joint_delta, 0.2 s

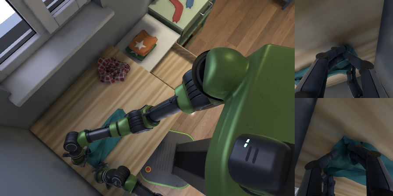R joints -27 28 56 40 -77 98, 552 94 790, -1 -1 -100, 22 -98 0, 24, tips 0 -22 145, 12 17 146, -12 21 147. L joints -21 -20 107 -46 -45 -98, 453 139 792, 39 -16 -91, 79 56 24, 0, tips 0 5 146, 12 -5 148, -12 -6 147. Torso joints 658. Base. Camera 235 4 1918, 3 -28 -96, -98 -20 3

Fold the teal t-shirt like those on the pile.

R492500503499503508502t500500500i500503500m500500500 L500500500500500500501t500473482i500524486m500523488 B500500500
